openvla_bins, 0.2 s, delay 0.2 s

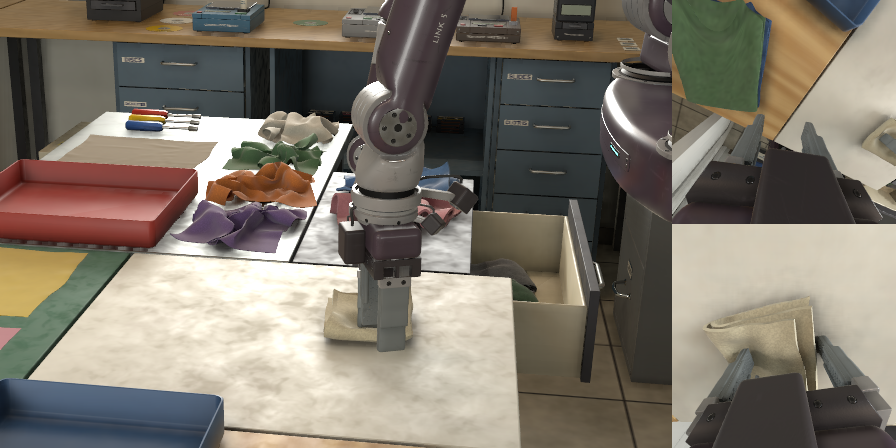R 50 119 1528, -2 97 25, 11 -24 96, 94. L 49 107 1114, -1 94 34, -23 -34 91, 54. Base. Camera 1456, 2 -94 -34

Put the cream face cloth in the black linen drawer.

127 128 127 126 128 128 251 128 128 128 128 128 128 148 128 128 128
